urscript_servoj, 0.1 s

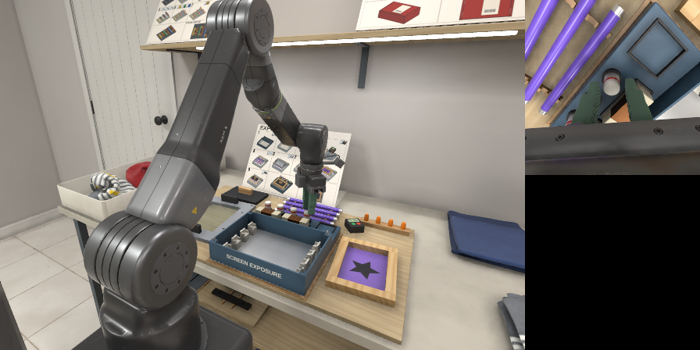R joints 0 46 80 0 54 45, 600 -67 890, 0 0 -100, -71 -70 0, 29. Torso joints 449. Base. Camera -158 -326 1286, 82 46 -34, 49 -87 0
servoj([0.0043, 0.8018, 1.3901, 0.0017, 0.9469, 0.7857])
rq_move(187)
set_torso([0.449])
set_base([0.000, 0.000, 0.0000])

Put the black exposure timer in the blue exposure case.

servoj([0.0395, 0.8093, 1.3293, 0.0017, 1.0024, 0.7694])
rq_move(115)
set_base([0.000, 0.000, -0.0006])
